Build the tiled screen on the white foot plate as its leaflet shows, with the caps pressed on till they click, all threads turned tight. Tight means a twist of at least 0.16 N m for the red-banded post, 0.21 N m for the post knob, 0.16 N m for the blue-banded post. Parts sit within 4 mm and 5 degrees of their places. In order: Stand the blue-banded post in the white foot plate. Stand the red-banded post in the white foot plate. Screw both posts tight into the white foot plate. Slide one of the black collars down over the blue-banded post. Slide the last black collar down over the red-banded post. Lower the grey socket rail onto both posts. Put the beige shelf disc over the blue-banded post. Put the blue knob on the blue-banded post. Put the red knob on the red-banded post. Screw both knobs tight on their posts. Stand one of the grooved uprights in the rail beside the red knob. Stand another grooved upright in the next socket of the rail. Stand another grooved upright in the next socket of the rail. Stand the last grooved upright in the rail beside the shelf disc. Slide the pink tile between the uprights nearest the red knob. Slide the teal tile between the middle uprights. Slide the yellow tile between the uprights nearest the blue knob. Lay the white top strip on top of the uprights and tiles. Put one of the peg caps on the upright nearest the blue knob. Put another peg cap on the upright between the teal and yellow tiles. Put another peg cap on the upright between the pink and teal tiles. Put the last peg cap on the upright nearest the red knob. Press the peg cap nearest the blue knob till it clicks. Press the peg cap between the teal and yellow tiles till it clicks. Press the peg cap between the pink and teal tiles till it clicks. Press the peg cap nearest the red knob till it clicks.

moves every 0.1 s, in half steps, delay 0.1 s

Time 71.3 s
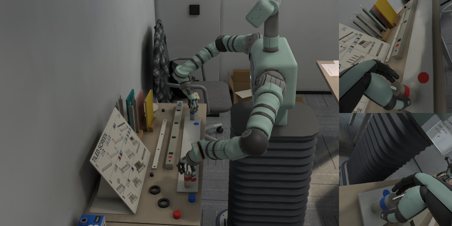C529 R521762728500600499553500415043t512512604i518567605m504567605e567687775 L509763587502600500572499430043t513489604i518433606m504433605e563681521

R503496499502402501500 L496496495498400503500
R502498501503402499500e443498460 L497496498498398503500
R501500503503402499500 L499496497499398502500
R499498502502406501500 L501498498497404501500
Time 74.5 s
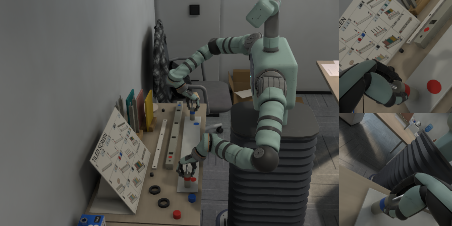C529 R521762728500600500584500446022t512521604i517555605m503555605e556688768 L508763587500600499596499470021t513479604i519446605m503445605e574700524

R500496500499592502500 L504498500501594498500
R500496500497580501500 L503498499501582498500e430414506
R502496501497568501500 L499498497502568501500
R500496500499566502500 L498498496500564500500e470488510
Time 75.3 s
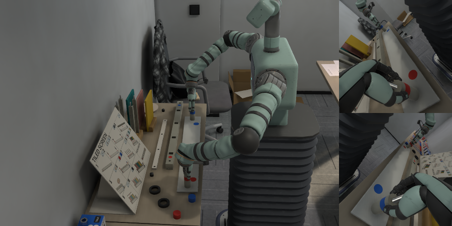C529 R521762728500600500472501404022t513522604i518556605m503556605e578682781 L508763586500600499500499400021t515479604i519445606m503445605e556681524

R500498504500576500500 L502498501500580500500
R502498501497568501500e532510506 L502498501500572500500t499481494m501507497
R503498499499564502500t499519494i499484495m500492498e555552503 L502498501498568499500
R502498501500572500500 L502498501497574501500
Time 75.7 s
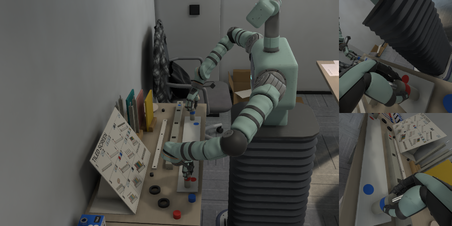C529 R521762727501600500425500434022t513522604i517556605m503556605e584678783 L508763586500600501445501417021t515479604i519445606m503445605e548687531

R502500501500586500500 L502498501499588502500
R501500503502596501500 L500498500500598500500
R500498504502602501500 L499498502498600499500
R501498506502602501500 L501498503497602501500
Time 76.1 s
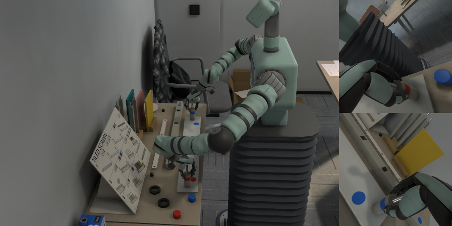C529 R521762727501600499400501495022t512522604i517556606m503556605e595695781 L508763586500600501405501469021t515479604i519446606m503445605e538689540

R501500506503600499500 L501498503497602501500t498481494
R502498504503588499500 L501498503497590501500
R505498503502570501500 L501496503499572502500e482496522
R505498503502546501500 L502496504499548502500
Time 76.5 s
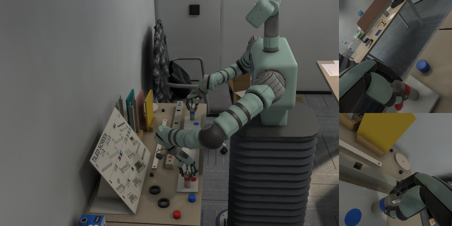C529 R520762728500600499421500561022t509521604i518555605m503555606e595719767 L508763585501600500407500538021t514479604i519446606m503444605e531690548

R505498503501520498500t506520494i499486495m501492497 L502496504499522502500
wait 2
Rt507516496i499489497m500493498 Lt498485496i498512496m501506498
Rt502506499i499496499m500497499 Lt499494499i499505499m500502499
Rt499500500i499500500m500501500 Lt500501500i500499500m500499500
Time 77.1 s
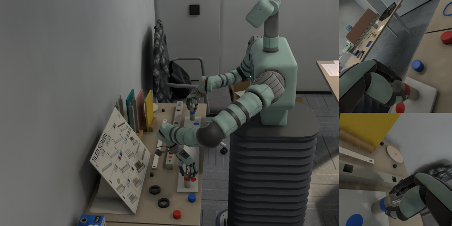C529 R520762728500600499431500572021t508521604i519554605m504556606e594726759 L508763586500600500414500551021t514479604i519445606m503445605e530689549

Rt499499500i499501500m500501500 Lt500501500m500499500
Rt500498500i500501500m500502500 Lt500502500i500499500m500498500
Ri500502500m500503500 Lt499502500i500499500m500498500
Rt500495500i500505500m500506500 L502498501t499505500i500495500m500495500
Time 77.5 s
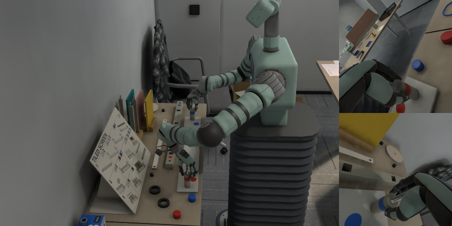C529 R521762728500600500431500572026t508519604i519557606m504557606e595726759 L508763586500600500414500552026t515481605i519442606m503442605e530689549

Rt502491500i499512499m500510500 Lt499509500i499488499m500490500
Rt503492500m500509499 Lt499508500i499488499m500491500
Rt504495500i499506499 Lt499505500i499493499
Li499499500
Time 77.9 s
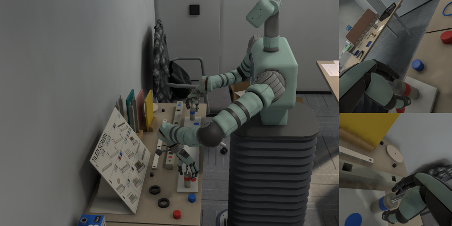C529 R521762728500600500431500572044t510511604i518568605m503567605e594726759 L508763586500600500414500552044t514489605i518431605m503433605e530689549

Rm500501500
L503498499500498500500
R502498501496502507500 L503498499500482500500
R503498502489502514500 L503496499500460500500
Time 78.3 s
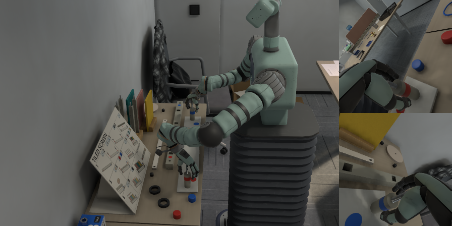C529 R521762728499600499431500572046t512510604i518568605m503569605e594726759 L508763586500600500413500549046t513490605i518431605m503432605e530689549

R505500503483502520500 L503496499500434500500
R507500504478504524500 L503498499500414500500
R507500504476504527500 L502498501500406500500
R508500502476504527500 L502496501500404500500
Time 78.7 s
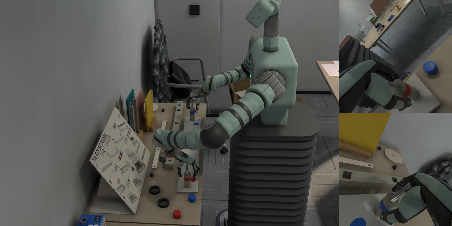C529 R521762729483597485433500574046t512510604i518568605m503569605e601722764 L508763586500600500400500496046t513490605i518432605m503432605e532689546

R507500504476506527500 L503498499502404501500
R505502503477506526500e539482512 L503498499502404501500
R504502500482504522500 L503496499500404500500
R503500502488502516500 L503498499500404500500
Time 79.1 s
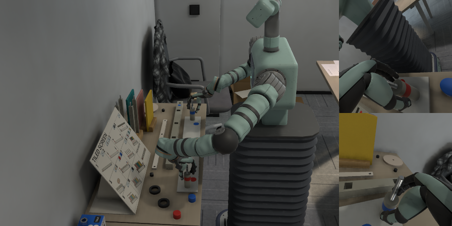C529 R521763729464588470436500577046t512510604i518568605m503569605e611717768 L508763586500600499429500430046t513490605i518432605m503432605e541688536

R503498502493500507500 L503498499502404501500
R503498499496500502500 L502498501501404503500e553472460
L502498501501404503500
L503498499501406503500
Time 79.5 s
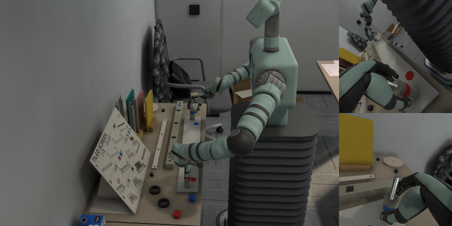C529 R521763729459585466436500577046t512510604i518568605m503569605e614716768 L508763586500600499496499400046t513490605i518432605m503432605e553683527

L503496502502422501500
L502496504502444501500
L501496503505464496500
L502496501511480490500
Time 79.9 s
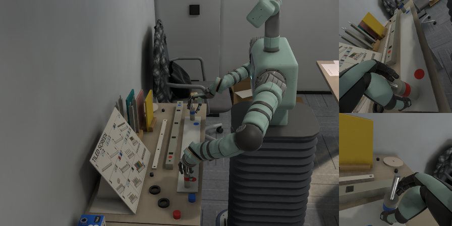C529 R521763729459585466436500577046t512510604i518568605m503569605e614716768 L508763586501600500547500412046t513490605i518432605m503432605e558677523

L501498498514482485500
L499498497517480480500
L499498497520478479500
L499500497520478479500
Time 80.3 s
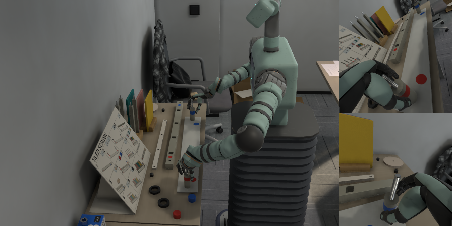C529 R521763729459585466436500577046t512510604i518568605m503569605e614716768 L508763586513598513560502420046t513490605i518432605m503432605e559678522

L499500497520478479500
L499498497520478479500
L499498497520478479500
L499500497517478480500
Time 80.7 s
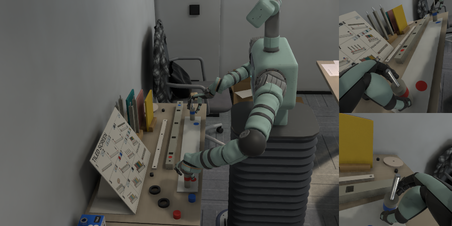C529 R521763729459585466436500577046t512510604i518568605m503569605e614716768 L508763586525592531574503432046t513490605i518432605m503432605e561682522

L500500496514482485500
L501498498512488488500
L502498501506494494500
L502498501501498498500
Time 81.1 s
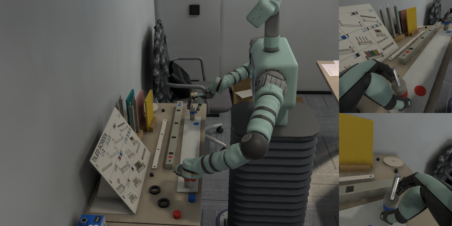C529 R521763728459585466436500577046t512510604i518568605m503569605e614716768 L508764586531585543581500442046t513490605i518432605m503432605e563685522

hold
hold
R500496500t501505500i500495500m500495500 L501496498t499494500i500505500m501505500
R499496502
R499496502t500505500i500495500m500495500 Lt500495500i500505500m500505500
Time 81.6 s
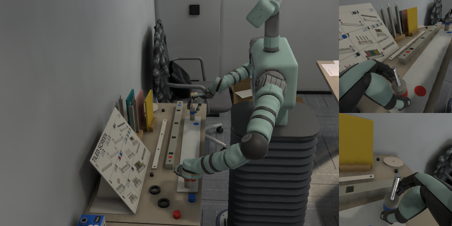C529 R521763728459585466436500577042t512512604i518566605m503566605e614716768 L508764586531585543582500442041t513488605i518434605m503434605e563685522

Rt500504500i500496500m500495500 Lt500495500i500505500m500505500
Rt500504500i500496500m500495500 Lt500496500i500506500m500505500
Rt500504500i500496500m500495500 Lt500496500i500506500m500505500
Rt500504500i500496500m500495500 Lt500495500i500506500m500505500
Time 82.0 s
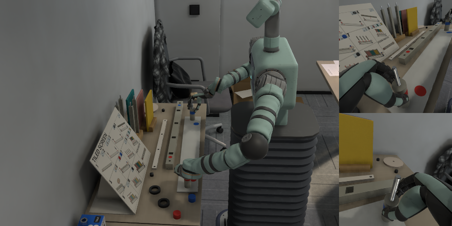C529 R521763729459585466436500577031t513517604i518561605m504560605e614716768 L508764586531585543582500442029t513482605i518441606m504440605e563685522

Rt500501500i500496500m500495500 Lt500495500i500506500m500505500
Rt500499500i500496500m500495500 Lt500500499i500501500m500505500
Ri500496500m500495500 Lt501491498i500506498m500503499
Ri500496500m500501500 Lt502476492i499516494m500507496
R503498499500502500500t500508498m500498499 L503496499500502500500t504463484i499524490m500511494
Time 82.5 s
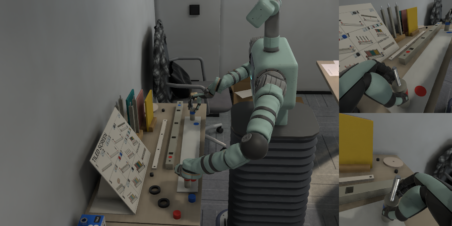C529 R521763729459585466436500577026t513516605i518555605m503555606e614716768 L508764586531585543582500442024t513481605i518444605m503444606e563685522

R504498498500508500500t502524493i500489496m500493497 L502496501500508500500t505461481i499525489m500512494
R504496498500516500500t504535487i499481492m500488495 L500496500500518500500m501513495
R503496499500524500500t503527491i499484494m500490496 L500496500500526500500e479506511
R503496499500530500500t504528490i499482493m501488495 L499496502500532500500i499526488
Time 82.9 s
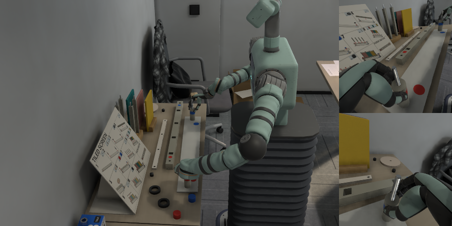C529 R521763728456585469443500582022t511520604i518555605m503555605e615720766 L508764586535585540576500435021t514479604i517445605m503445604e562686523

R506498499502534501500t506532487i499480491m501486494 L501496503500534500500
R506498499502534501500t508535485i499478490m501485494e499550441 L501494503500534500500
R503498499500534500500t509536483i498476489m501484493 L502494504499536502500
R506498499500534500500 L502494504499536502500
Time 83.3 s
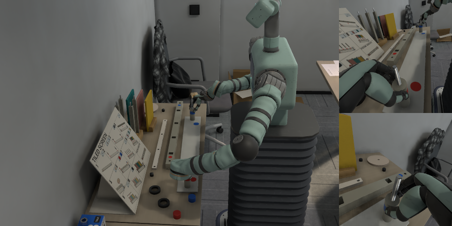C529 R521763728450585481465500594022t508521604i515555605m503555606e615730754 L507764586544585531557501418021t516479604i519445605m504445604e557689526

R506498499500534500500 L502494504498536499500
R501498498502534501500 L502494504498536499500t500462481i497525489
R501498498502532501500e491532415 L502494504500534500500
R503498499502530501500t514535484m499482491 L503494502500530500500
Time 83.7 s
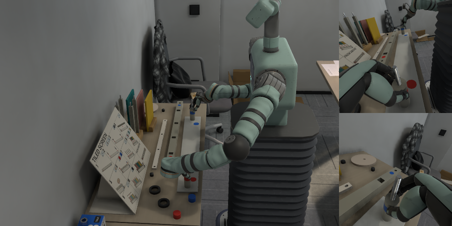C529 R521763728448585492487500599020t506522603i521554605m505556606e614739739 L507764586549585519536500407021t517479604i519445605m503446604e550692531

R503498499502518501500 L502494501498520499500
R503498502
Rt516534484i496476488 Lt496462481m501511496
hold
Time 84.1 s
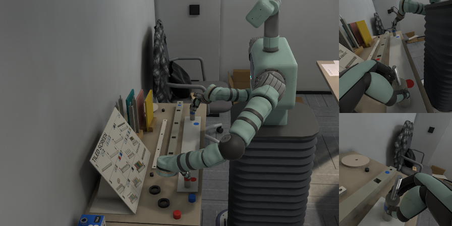C529 R521763728447585499499501600020t507522603i521554605m504556606e613742729 L507764586551585512522501403021t518479605i519445605m503446604e547693534

Lt496470488i498519493m501508497
Rt515535483 L503494499t498489497i499507498m501503499
Lt500501500i501500500m500499500
Lt500501500i501499500
Rt516536483 Lt500502500i501499500m500498500
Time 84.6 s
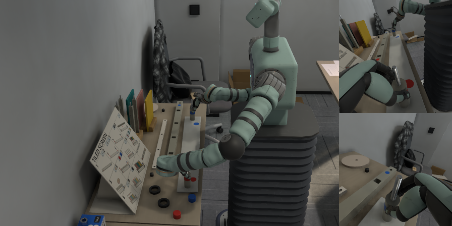C529 R521763728447585500499500600021t509522603i518554605m504556606e613742729 L507764586551585512522501403023t518480605i518444605m503445604e547693534

Lt500502500i500499500m500498500
Lt499506499i500496499m500494500
Lt497509499i499489499m501487500
Lt496508500i499489500m501489501
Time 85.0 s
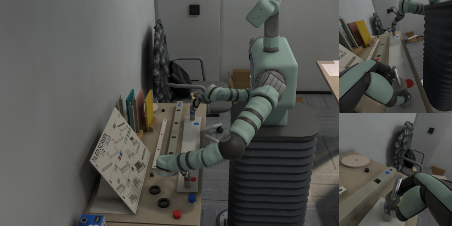C529 R521763728447585500499500600021t510521604i518554605m504556606e613742729 L507764586552585512522500402029t518483605i519441605m503442604e546693534

Lt496505500i499493500m501494500
Li500498500m500499500
Lt498500500
L503496502500498500500
Rt515536482 L503496499500490500500
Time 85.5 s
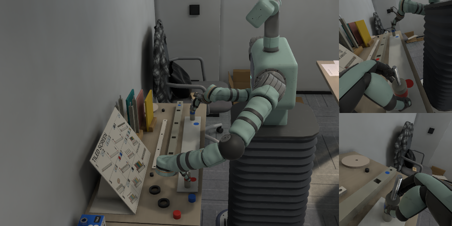C529 R521763728447585500499500600021t511521604i518554605m504556606e613742729 L507764586552585512522500402046t514490604i518431605m503432605e546693534

L503496499500482500500
L503496499500472500500
L506498499500464500500
Rt499528487 L507496497501462503500e529484476
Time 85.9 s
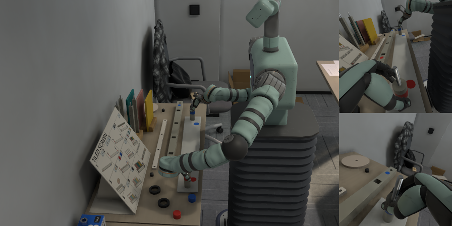C529 R520763729447585500499499600014t524526603i517552604m504554605e613742729 L507763586550584518535500406046t513490604i518431605m503432605e550692531

Rt489517491i500482491m500489495 L507496497501462503500
Rt488511495i500482491m501488495 L506496494500462500500
R510496492497500501500m501488495 L506496494500462500500
Ri502481491 L507496497502464501500
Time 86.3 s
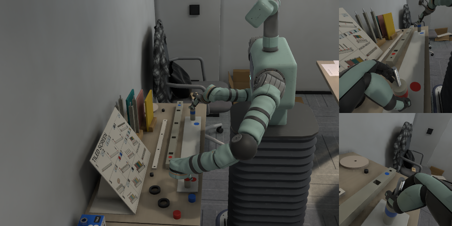C529 R520763729447585501501499600000t528541596i515549603m503552604e613742729 L507763586542585532560499420046t513490604i518431605m503432605e557688526

Rt491512495i502482492m500488495 L506498499502466501500
L506498499500472500500
L506496499500480500500
L504496498502490501500
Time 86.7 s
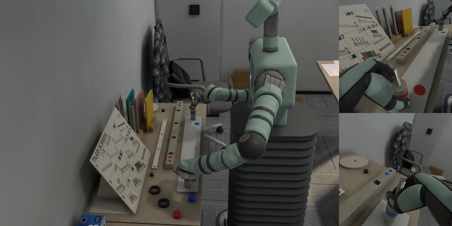C529 R520763729447585502501499600000t527542596i517548603m503553605e612742728 L507764586533585542579500438046t513490604i518431605m503432605e562685523

hold
hold
L504496500499500502500
hold
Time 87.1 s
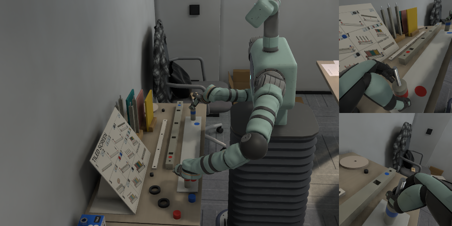C529 R520763729447585502501498600000t526542597i517548604m502553605e612742728 L507764586531585544581500442046t513490604i518431605m503432605e563685522

L504496500500500500500
Rt492511494m502486494
Lt500497500i500503500m500502500
L506498499t500495500i500505500m500504500
Lt500495500i500505500m500504500
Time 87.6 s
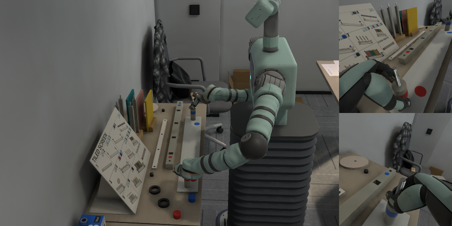C529 R520763729447585502501499600000t526542596i517548604m504553605e612742728 L508763586531585543581500442045t513490604i518432605m503432605e563685522

Lt500496500i500505500m500504500
Lt500496500i500504500m500504500
Lt500496500i500504500m500504500
Lt500496500i500504500m500504500
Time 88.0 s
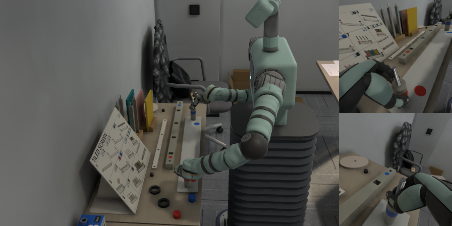C529 R520763729447585502501499600000t526542596i517548604m504553605e612742728 L508764586531585543581500442035t513485604i518437605m503436605e564685522

Lt500496500i500504500m500504500
Lt500496500i500504500m500504500
Lt500501500i500504500m500504500
Li500499500m500504500
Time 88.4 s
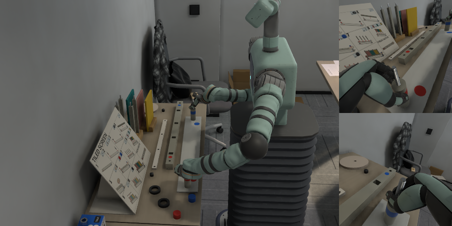C529 R520763729447585502501499600000t526542596i517548604m504553605e612742728 L508764586531585543581500442026t513481605i518442605m503442605e564685522

Rt493511495 Lt500492499i500504499m500501500
Lt502477493i499513496m500505498
L504496500500508500500t503470490i499518494m500508497
L503496499500518500500t503473490
L502496501500526500500t503472489i499519493m501510496
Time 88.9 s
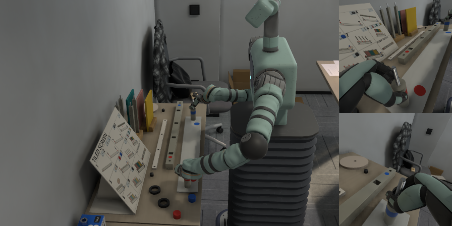C529 R520763729447585502501499600000t527542596i517549604m505553605e612742728 L508764586532585543580500440022t513479604i518444605m503444605e563685522

L501496503500532500500t502472489
L501496503500534500500t501471488i499520493
L503494502499536502500t500467486i500522492m501510497
L503494502499536502500t500463482i500523490m501510496
